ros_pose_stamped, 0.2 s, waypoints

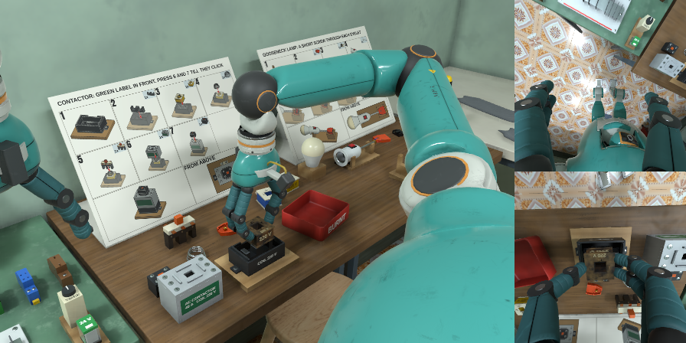R 394 -298 87, 1 0 -100, 35 94 0, 38, tips 0 -28 145, 12 27 147, -12 27 147. L 428 99 276, 0 0 -100, 0 -100 0, 126, tips 0 75 145, 12 -74 147, -12 -74 147. Base. Camera 78 290 557, 41 -77 -48, -89 -47 -1
right_pose: {position: {x: 0.3940, y: -0.2981, z: 0.0874}, orientation: {x: 0.178, y: 0.984, z: 0.001, w: 0.003}}
right_gripper: {position: 0.0377}
right_thumb: {thumb_x: 0.0000, thumb_y: -0.0280, thumb_z: 0.1453}
right_index: {index_x: 0.0115, index_y: 0.0268, index_z: 0.1467}
right_middle: {middle_x: -0.0115, middle_y: 0.0267, middle_z: 0.1466}
left_pose: {position: {x: 0.4282, y: 0.0993, z: 0.2763}, orientation: {x: 1.000, y: 0.000, z: 0.000, w: 0.000}}
left_gripper: {position: 0.1261}
left_thumb: {thumb_x: 0.0000, thumb_y: 0.0751, thumb_z: 0.1454}
left_index: {index_x: 0.0115, index_y: -0.0741, index_z: 0.1465}
left_middle: {middle_x: -0.0115, middle_y: -0.0741, middle_z: 0.1465}
base: {forward: 0.0000, left: 0.0000, turn_left: 0.000}

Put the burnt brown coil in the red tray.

right_pose: {position: {x: 0.3853, y: -0.3309, z: 0.1044}, orientation: {x: 0.152, y: 0.988, z: 0.001, w: 0.003}}
right_gripper: {position: 0.0224}
right_thumb: {thumb_x: 0.0000, thumb_y: -0.0172, thumb_z: 0.1424}
right_index: {index_x: 0.0115, index_y: 0.0178, index_z: 0.1446}
right_middle: {middle_x: -0.0115, middle_y: 0.0177, middle_z: 0.1445}
left_pose: {position: {x: 0.4281, y: 0.0992, z: 0.2764}, orientation: {x: 1.000, y: 0.000, z: 0.000, w: 0.000}}
base: {forward: 0.0001, left: 0.0000, turn_left: 0.000}
